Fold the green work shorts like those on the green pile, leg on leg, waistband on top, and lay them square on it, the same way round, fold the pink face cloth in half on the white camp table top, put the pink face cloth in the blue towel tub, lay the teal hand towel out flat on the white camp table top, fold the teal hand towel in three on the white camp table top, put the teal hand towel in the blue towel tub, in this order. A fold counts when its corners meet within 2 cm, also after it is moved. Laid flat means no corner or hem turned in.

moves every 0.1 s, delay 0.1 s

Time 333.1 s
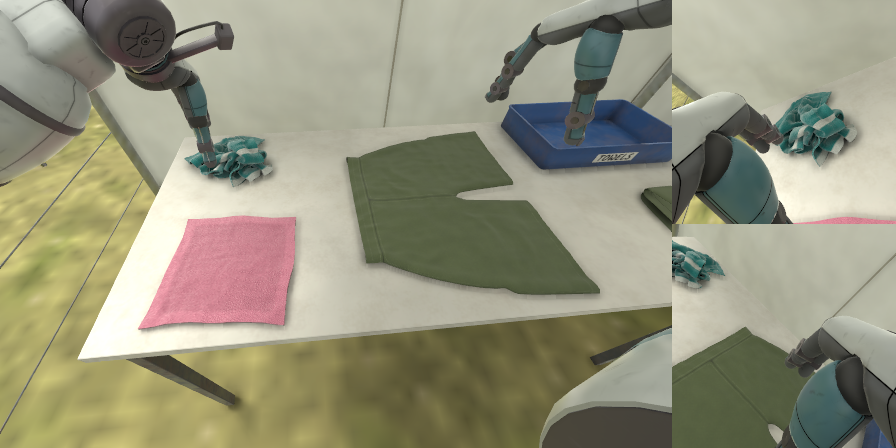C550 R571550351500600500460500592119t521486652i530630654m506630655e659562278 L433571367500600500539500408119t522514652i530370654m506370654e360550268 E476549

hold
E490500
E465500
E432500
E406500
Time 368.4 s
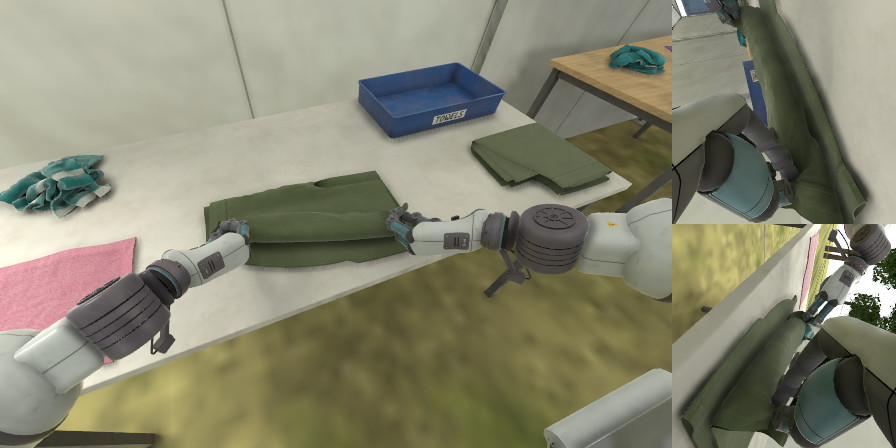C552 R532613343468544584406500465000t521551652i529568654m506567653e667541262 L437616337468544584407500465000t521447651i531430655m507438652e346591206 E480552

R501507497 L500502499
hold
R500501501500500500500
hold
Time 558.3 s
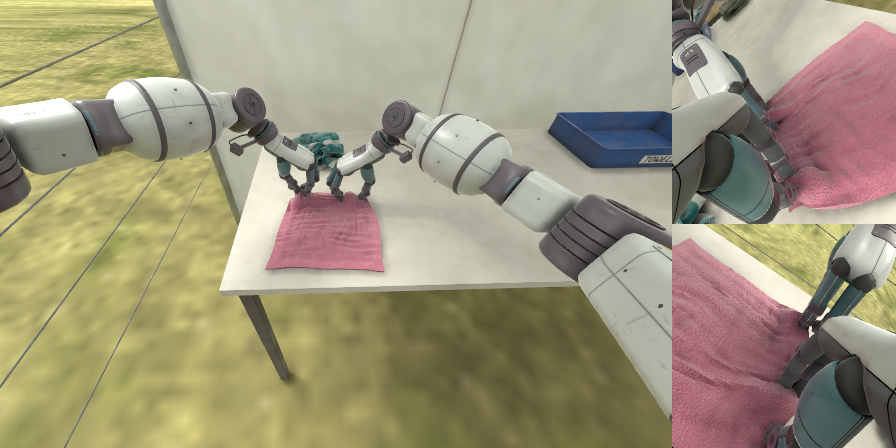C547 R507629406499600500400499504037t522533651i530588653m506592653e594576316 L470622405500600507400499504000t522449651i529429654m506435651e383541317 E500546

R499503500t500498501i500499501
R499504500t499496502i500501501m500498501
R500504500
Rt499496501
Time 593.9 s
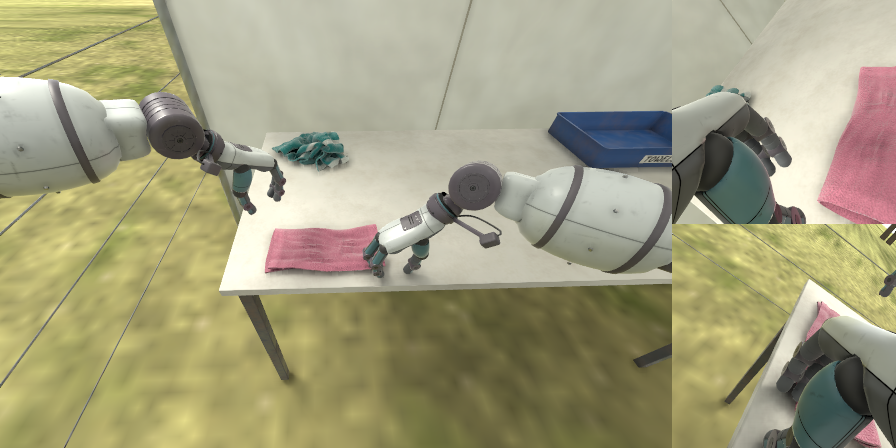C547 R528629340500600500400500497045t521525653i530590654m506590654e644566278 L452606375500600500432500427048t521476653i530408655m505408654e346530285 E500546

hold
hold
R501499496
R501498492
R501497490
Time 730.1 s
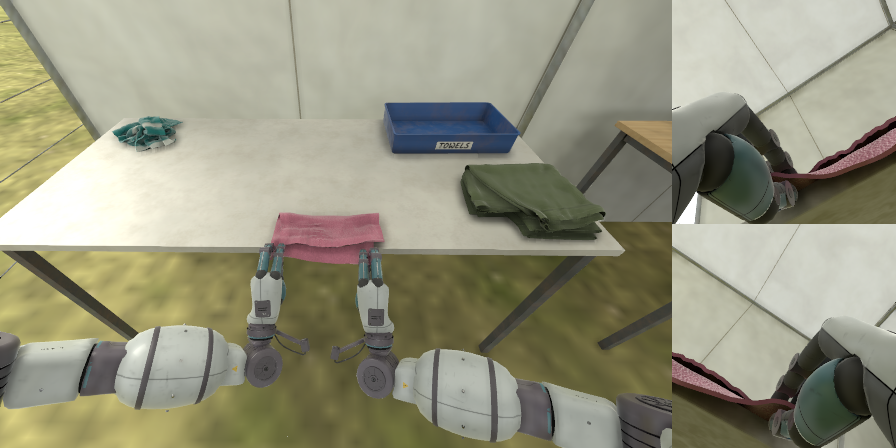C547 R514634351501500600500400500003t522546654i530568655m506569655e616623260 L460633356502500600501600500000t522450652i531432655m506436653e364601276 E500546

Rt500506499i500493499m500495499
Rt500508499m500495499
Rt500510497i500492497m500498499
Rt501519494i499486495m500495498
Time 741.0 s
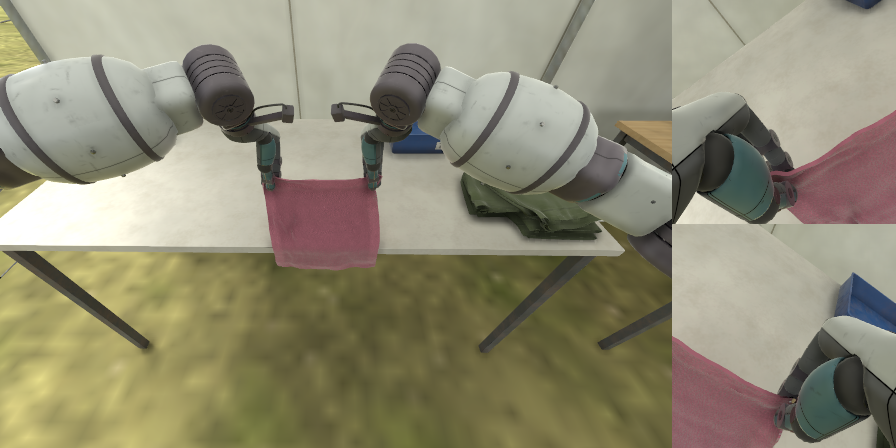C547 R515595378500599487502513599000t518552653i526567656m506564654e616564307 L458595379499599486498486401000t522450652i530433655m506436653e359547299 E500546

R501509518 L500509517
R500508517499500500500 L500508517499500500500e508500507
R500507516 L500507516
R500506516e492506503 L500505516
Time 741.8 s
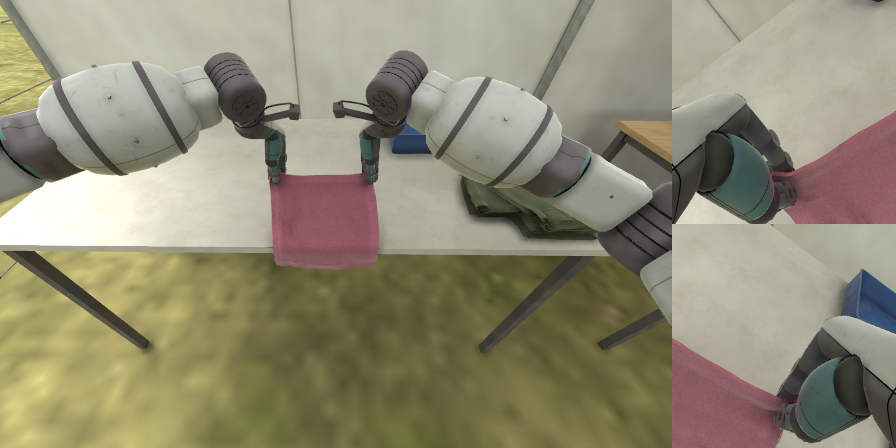C547 R516601392500599483501517599000t518552653i526567656m506564654e609568311 L459601393499599483498483401000t522450652i530433655m506436653e366549305 E500546

R500503509 L500503510
R500502506 L500502506
hold
hold
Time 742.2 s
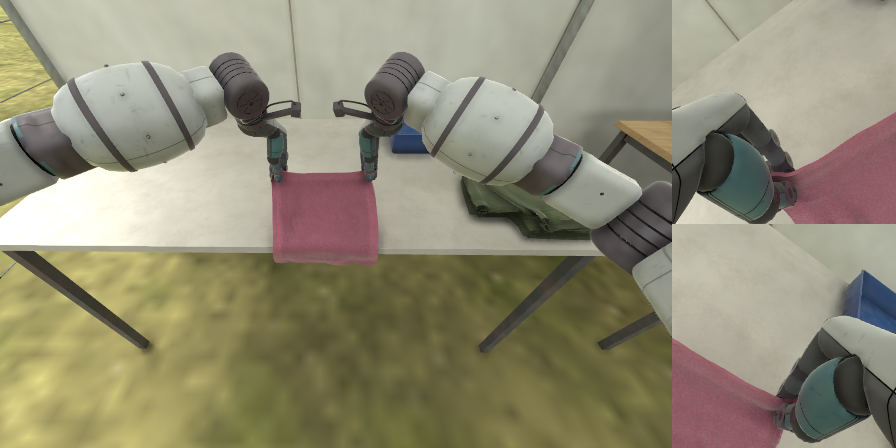C547 R516602396500599483501517599000t518552653i526567656m506564654e607568312 L459603397499598482498482402000t522450652i531433655m506436653e368550306 E500546

hold
hold
R501500500
hold
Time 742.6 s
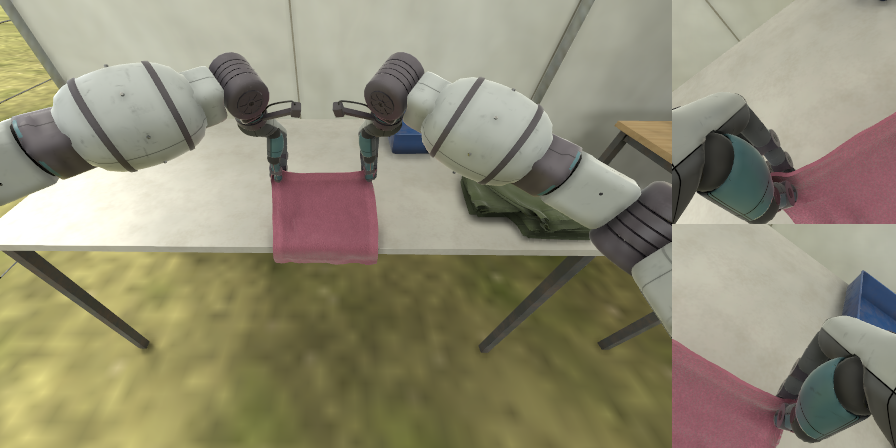C547 R516602396500599483501517599000t518552653i526567656m506564654e607568312 L459602397499598483498483402000t522450652i531433655m506436653e368550307 E500546

hold
hold
hold
hold
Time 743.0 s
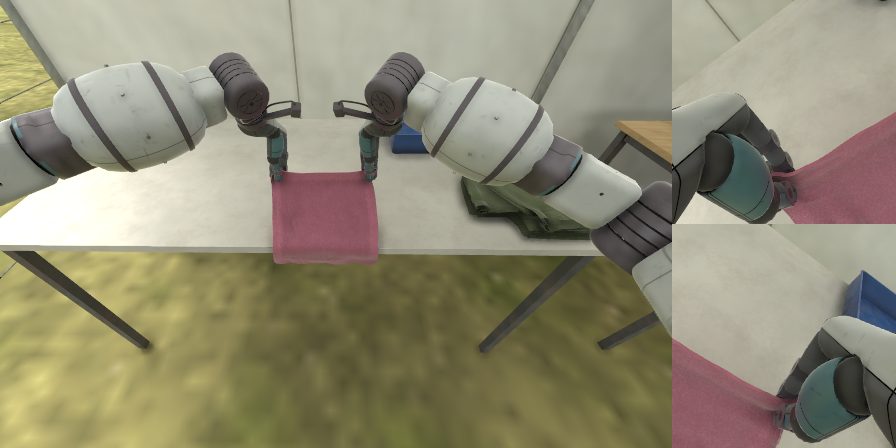C547 R516602396500599483501517599000t518552653i526567656m506564654e608568312 L459602397499598483498483402000t522450652i531433655m506436653e368550306 E500546

hold
hold
hold
hold
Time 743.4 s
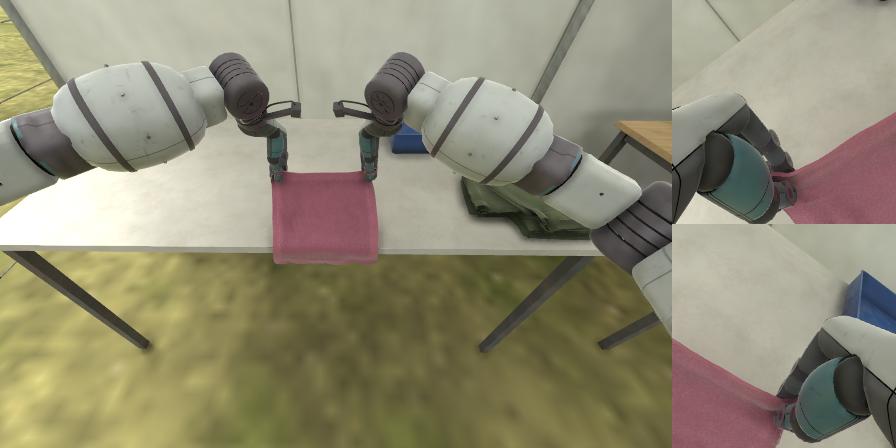C547 R516602396500599483501517599000t518552653i526567656m506564654e608568312 L459602397499598483498483402000t522450652i531433655m506436653e368550306 E500546

hold
hold
hold
hold
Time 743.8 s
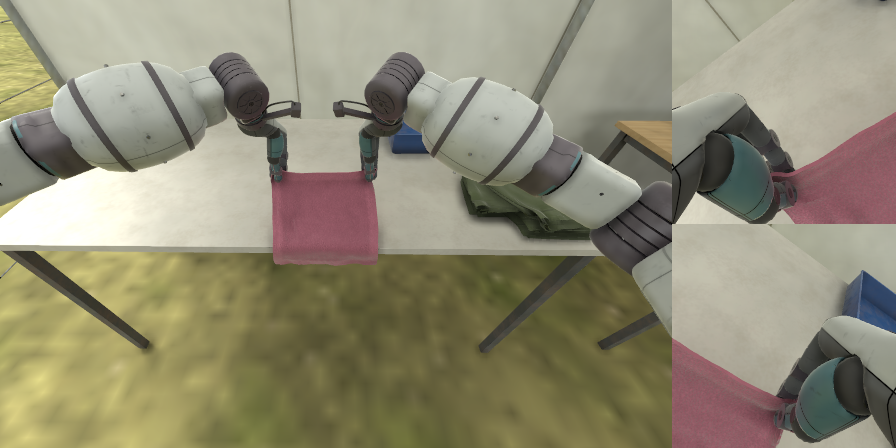C547 R516602396500599483501517599000t518552653i526567656m506564654e608568312 L459602397499598483498483402000t522450652i531433655m506436653e368550306 E500546

hold
hold
hold
hold
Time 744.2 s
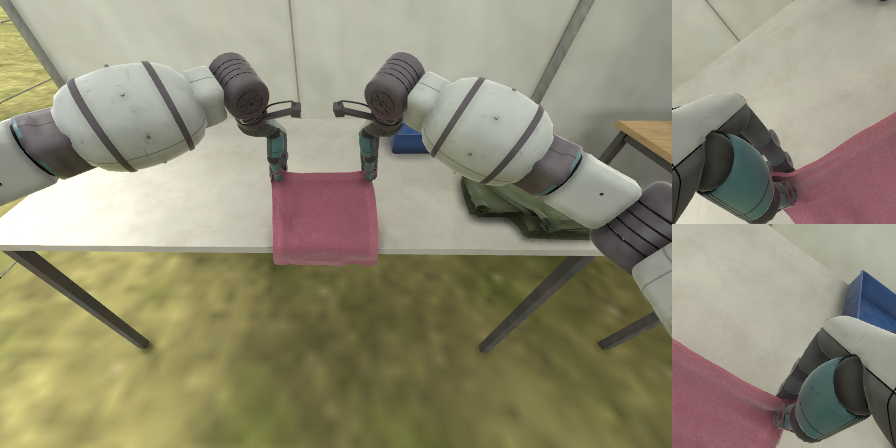C547 R516602396500599483501517599000t518552653i526567656m506564654e608568312 L459602397499598483498483402000t522450652i531433655m506436653e368550306 E500546

hold
R500502504499500500500 L500502504
R500504508498501500500 L500504508499500500500
R500506511497501500500 L500506511498499500500
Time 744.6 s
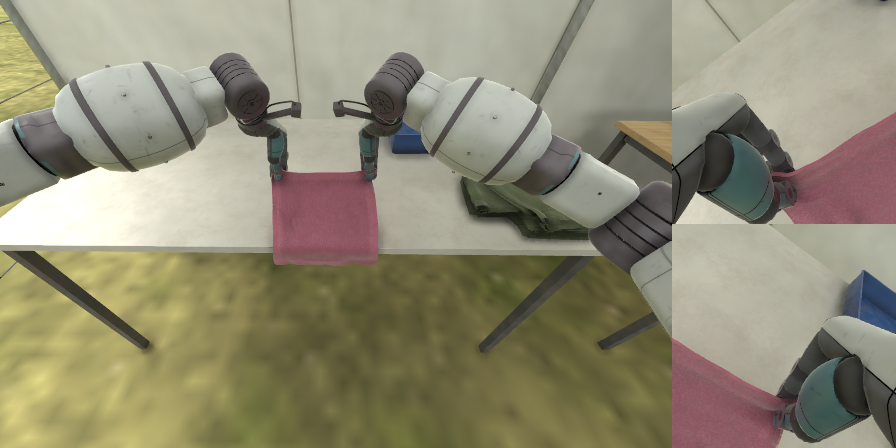C546 R516603397500598483502517598000t518552653i526567656m506564654e607568312 L459603398499598482498482402000t522450652i531433655m506436653e369550307 E500546

R500506513497500500500 L501507513497499500500
R500507514497500500500 L501507514497500500500
R501507514497500501500 L500507515497500500500
R500507514497500500500 L501507514498500500500e511498508
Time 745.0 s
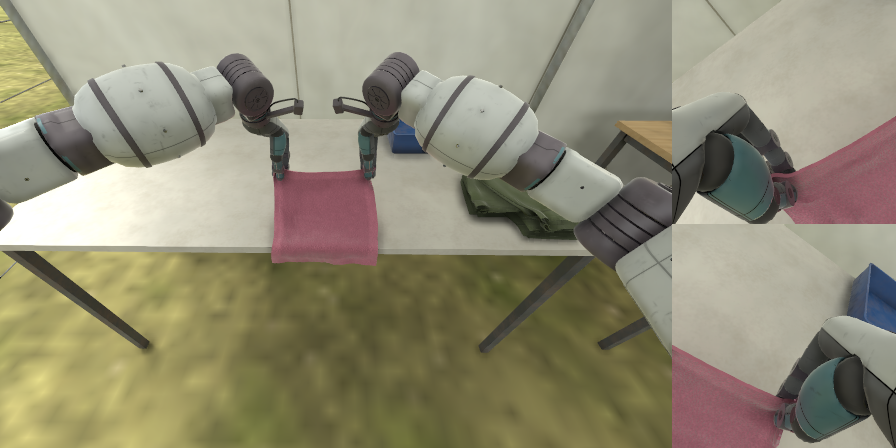C547 R516606402499598478502522597000t518552653i526567656m506564655e603568314 L459606403500598478499478402000t522450652i531433655m506436653e373551310 E500546

R500506513497500500500 L501506513498500501500
R500506511498500500500 L500505512498500500500
R500504510499500500500 L500505509
R500502506 L500503505
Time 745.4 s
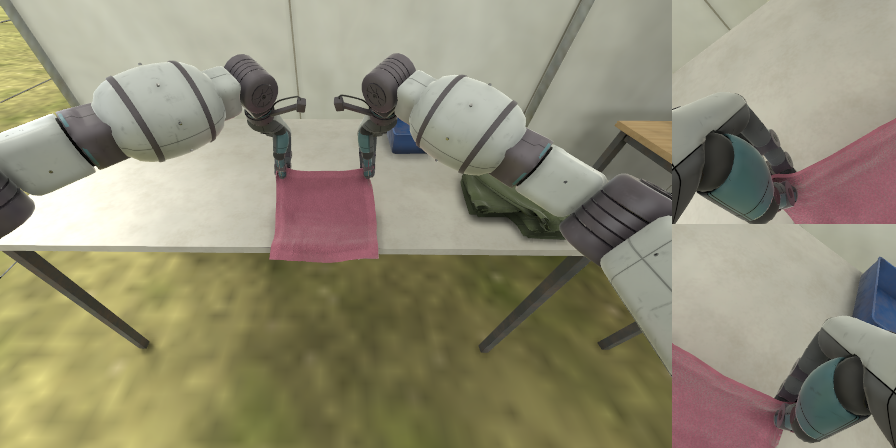C547 R516608407499597474502526597000t518552653i526567656m506564655e599568316 L459608408500597474499474403000t522450652i531433655m506436653e378551313 E500546

R500500502500500500500
hold
hold
hold
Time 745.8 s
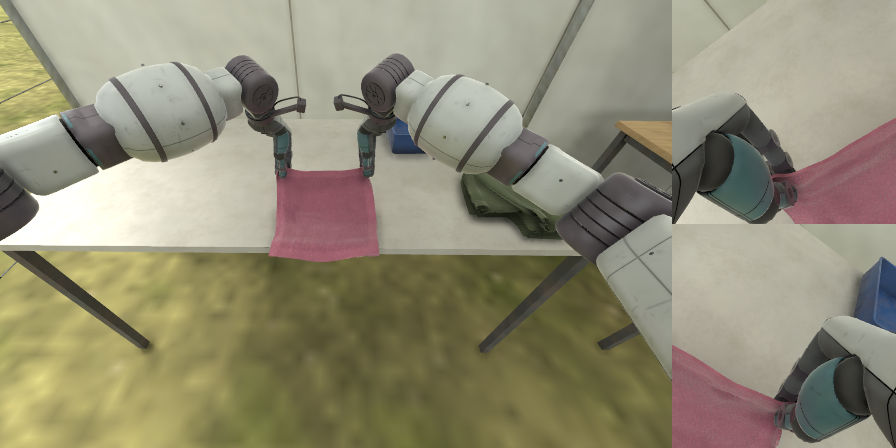C547 R516608408499596474502526596000t518552653i526567656m506564655e597568317 L459609409500597475499475403000t522450652i531433655m506436653e379552314 E500546

hold
hold
R500499498 L500499499
R500497492503500500500 L500496493503500500500
R500494486507500500500e517500492 L500493486506500500500
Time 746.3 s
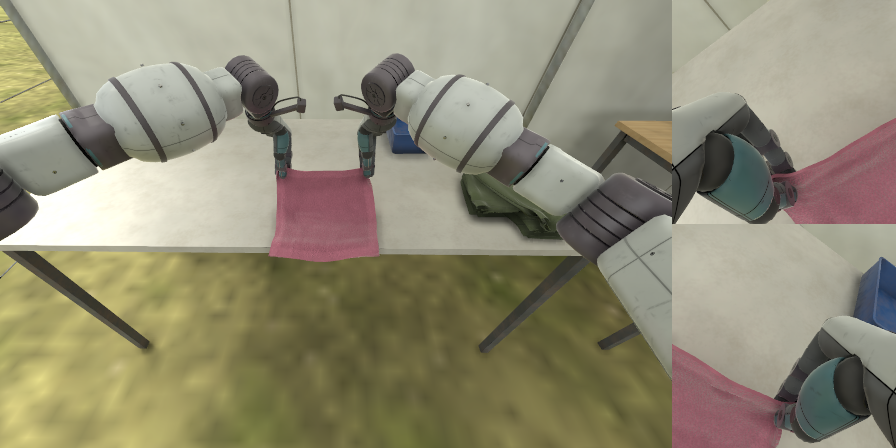C547 R516608407499597474502526597000t518552653i526567656m506564655e598568317 L459609409500597475499475403000t522450652i531433655m506436653e378552313 E500546

R500491481509500500500 L499491480509500500500
R500490479510500500500 L499490478511500500500
R499492479512500500500 L499491478511500500500
R500494479512500499500 L500494478512500500500
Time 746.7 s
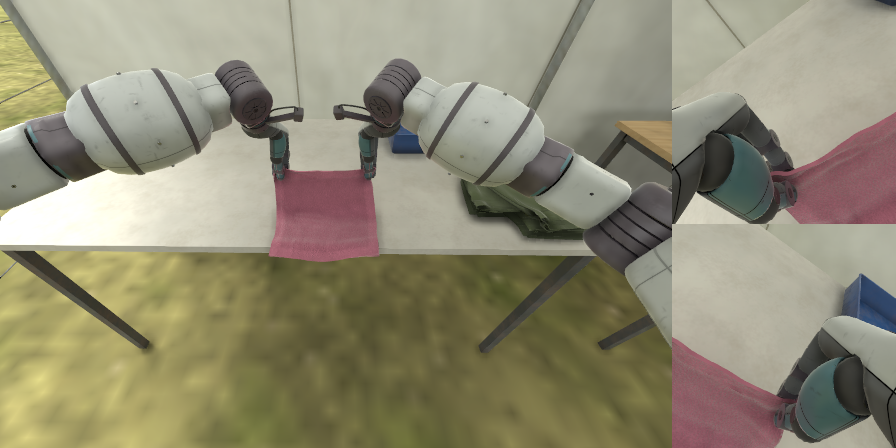C546 R516605400499599489502511599000t518552653i526567656m506564654e606569313 L459605401500599490499490401000t522450652i531433655m506436653e370552308 E500546

R501496478513500499500 L500497478513500500500e478500481
R500499478514500500500 L500499478514500500500
R499500478515500500500 L500499478515500500500
R500500479515500500500 L500500479515500500500
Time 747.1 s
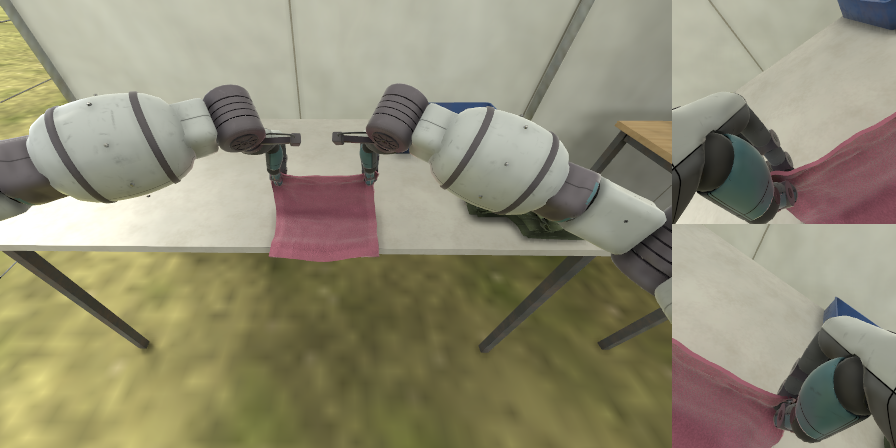C547 R516603392500600510502490600000t518551653i526567656m506563654e615572306 L459603393500599510499510401000t522450652i531433655m506436653e361553300 E500546

R500501479516500499500e516508484 L499501480515500500500
R499502480516500499500e515509484 L500502480516500500500
R499503480517500500500e513512483 L500504480517500500500
R500506480517500500500 L500507480517500500500t502479492
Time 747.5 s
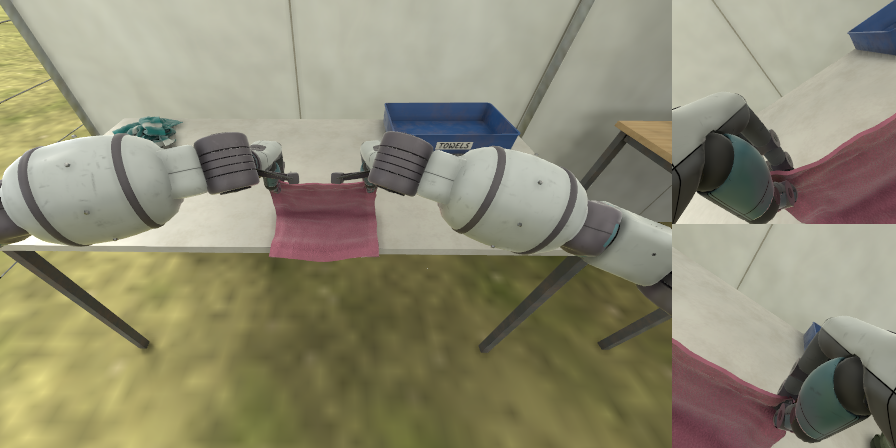C547 R516603384501594533502467594000t518551653i526566656m506563654e621576299 L459603385500594533499533406000t522450652i531433655m506436653e354557292 E500546

R500511480517500499500 L500511481517500500500
R500514481517500499500 L499514482517500500500
R500517482517500500500 L499517483517500500500
R500518483517500500500e505521481 L500519483517500500500e497523485
